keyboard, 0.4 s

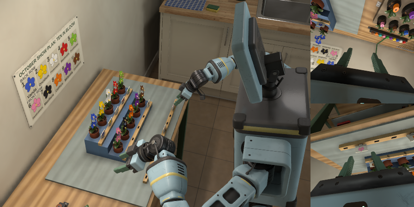R 150 1199 1380, -49 86 15, -29 1 -96, 53. L -111 991 773, -73 66 17, -22 0 -97, 59. Base. Camera 2124, 1 66 75, 100 -2 0

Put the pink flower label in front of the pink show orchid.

R> d1 f7 w1
